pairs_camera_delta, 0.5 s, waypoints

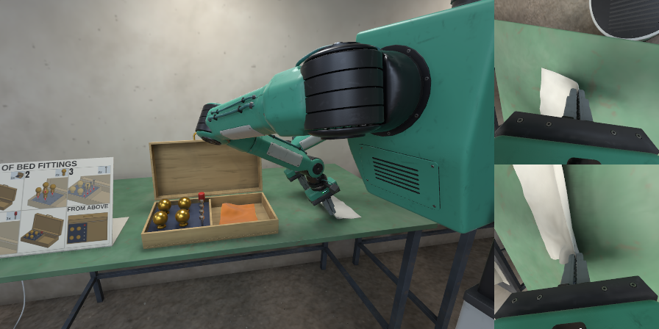R 276 104 1160, 48 80 35, -86 52 0, 3. L 319 175 936, 47 81 36, -86 50 -1, 3. Base. Camera 494, -2 -95 -30

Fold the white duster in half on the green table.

R: position x=-23 y=+13 z=+1 rotation rx=+1.3 ry=+1.5 rz=-4.1 grip=+3 | L: position x=-22 y=+14 z=+0 rotation rx=+0.5 ry=+1.6 rz=-4.0 grip=+2 | base forward=+0 left=+0 turn_left=+0.0
